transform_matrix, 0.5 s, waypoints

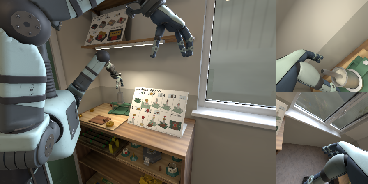R 474 -208 511, 0 0 -100, 100 0 0, 81, tips 13 -10 103, 18 89 104, 3 90 105, -11 90 102. L 385 580 256, 0 0 -100, -58 -81 0, 80, tips 13 7 104, 20 -86 105, 5 -86 105, -9 -34 56. Base. Camera 297 -560 507, 21 94 -26, 97 -23 -5
right matrix: 0.001 1.000 -0.002 0.474 1.000 -0.001 0.000 -0.208 0.000 -0.002 -1.000 0.511; gripper: 0.081; thumb: 0.013 -0.010 0.103; index: 0.018 0.089 0.104; middle: 0.003 0.090 0.105; ring: -0.011 0.090 0.102
left matrix: 0.813 -0.583 0.003 0.385 -0.583 -0.813 -0.004 0.580 0.005 0.002 -1.000 0.256; gripper: 0.080; thumb: 0.013 0.007 0.104; index: 0.020 -0.086 0.105; middle: 0.005 -0.086 0.105; ring: -0.009 -0.034 0.056
base: 0.000 0.000 0.000

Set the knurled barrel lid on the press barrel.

right matrix: 0.000 1.000 -0.002 0.474 1.000 0.000 -0.001 -0.208 -0.001 -0.002 -1.000 0.511
left matrix: 0.800 -0.600 0.002 0.385 -0.600 -0.800 -0.005 0.578 0.005 0.003 -1.000 0.271; thumb: 0.013 0.007 0.105; index: 0.020 -0.086 0.106
